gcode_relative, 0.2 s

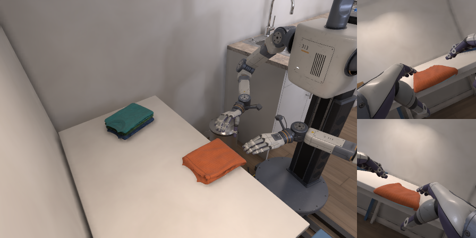R 472 -87 817, 55 47 -69, 73 13 67, 96, tips 24 -6 125, 21 105 124, 4 108 125, -13 109 121, -30 108 100. L 447 62 818, 67 -26 -69, -73 -13 -67, 96, tips 15 12 123, 21 -104 125, 4 -107 125, -13 -107 122, -28 -104 102. Base. Camera 995 637 1567, -27 -76 -59, -92 39 -8

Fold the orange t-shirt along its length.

T1 G91 G1 X1.0 Y0.7 Z0.1 A0.1 B-0.3 C0.0 S96.0
T1 M100 (thumb) -2.8 0.4 -0.5
T1 M100 (index) 0.2 -1.6 0.8
T1 M100 (middle) 0.0 -2.1 0.1
T1 M100 (ring) -0.1 -1.5 -0.1
T1 M100 (little) 1.4 -4.0 3.0
T2 G91 G1 X1.0 Y-0.4 Z-0.5 A0.1 B-0.3 C0.0 S96.0
T2 M100 (thumb) 0.0 -1.6 0.3
T2 M100 (index) -0.3 2.0 0.4
T2 M100 (middle) 0.0 1.4 0.0
T2 M100 (ring) -0.3 1.8 0.0
